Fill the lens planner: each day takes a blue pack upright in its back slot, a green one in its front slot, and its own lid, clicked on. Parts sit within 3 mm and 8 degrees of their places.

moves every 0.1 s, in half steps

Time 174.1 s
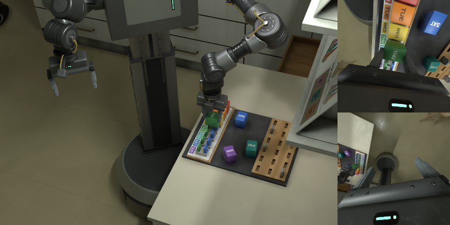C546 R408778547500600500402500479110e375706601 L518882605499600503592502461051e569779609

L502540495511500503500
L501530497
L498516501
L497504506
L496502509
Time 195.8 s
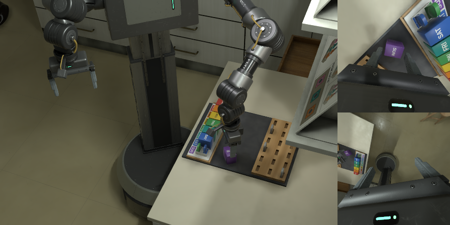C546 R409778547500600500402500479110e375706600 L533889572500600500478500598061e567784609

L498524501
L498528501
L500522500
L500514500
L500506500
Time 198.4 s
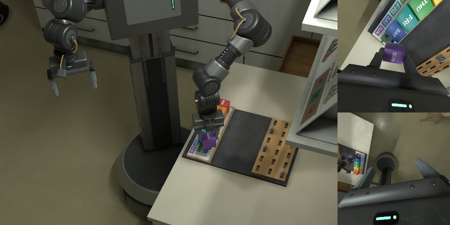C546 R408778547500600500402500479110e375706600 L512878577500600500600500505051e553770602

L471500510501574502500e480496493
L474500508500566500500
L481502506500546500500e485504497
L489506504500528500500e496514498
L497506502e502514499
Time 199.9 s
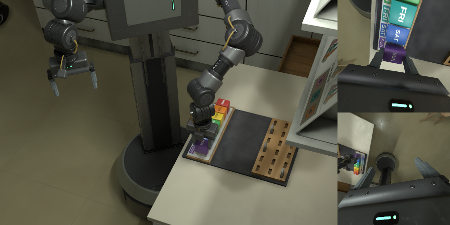C546 R409778547500600500402500479110e375706601 L506888578498600509592505461051e545778601

L498506505
L498502508
L499504507
L498506505498500501500
L498514504490500499500
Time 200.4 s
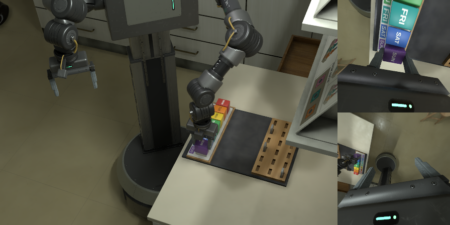C546 R409778547500600500402500479110e375706601 L506889579499600506592503461051e545779601

L499522503485500497500e509520504
L498522501e510530506
L500520500496500500500e505528504
L500514500e505518504
hold
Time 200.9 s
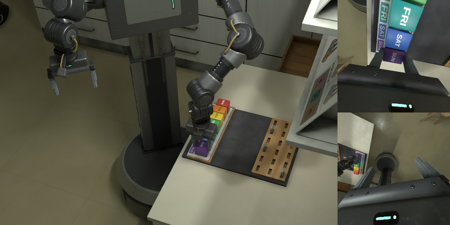C546 R409778548500600500402500479110e375706600 L506893579500600500592500461051e547784602

hold
hold
L500504500
L500496500
L500494500
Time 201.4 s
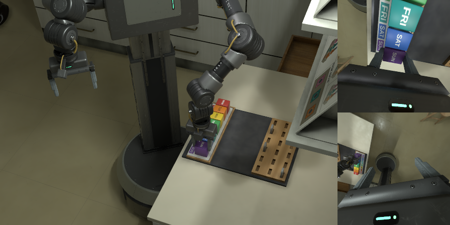C546 R409778547500600500402500479110e375706601 L506893579500600500592500461051e548784602

hold
hold
L500496500
L499502498500500500510
hold
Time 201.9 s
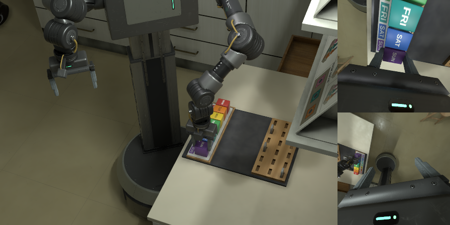C546 R409778547500600500402500479110e375706601 L506893579500600500592500461058e547784602

hold
hold
L501496502
L501482502
L501464502
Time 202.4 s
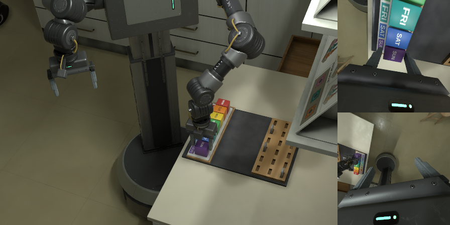C546 R409778547500600500402500479110e375706601 L506891579500600500592500461061e548783602

L508436498
L518416492
L533412486
L546426481
L556448477
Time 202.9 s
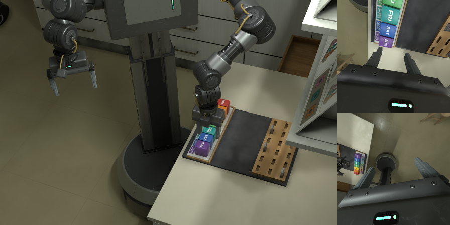C546 R408778547500600500402500479110e375706600 L514869575500600499592500461061e556767603

L561470474e533468513
L557486475
L544496480
L529500486
L517500493
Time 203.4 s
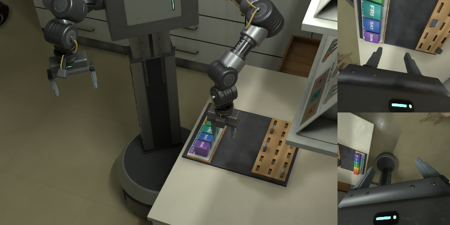C546 R409778547500600500402500479110e375706601 L526867570500600500592500461061e563763606

L508500498
hold
hold
hold
hold
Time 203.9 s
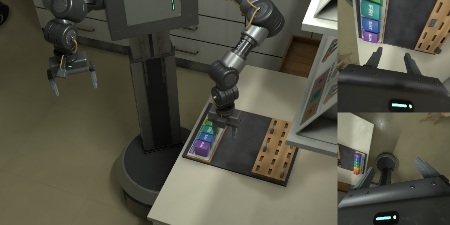C546 R409778547500600500402500479110e375706601 L527867570500600500592500461061e563763606

hold
hold
hold
hold
hold
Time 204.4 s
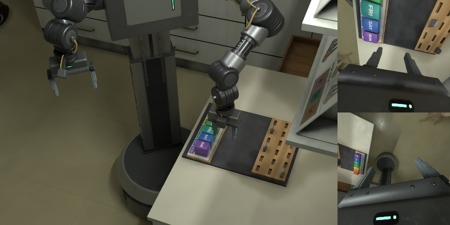C546 R409778547500600500402500479110e375706601 L527867570500600500592500461061e563763606

done
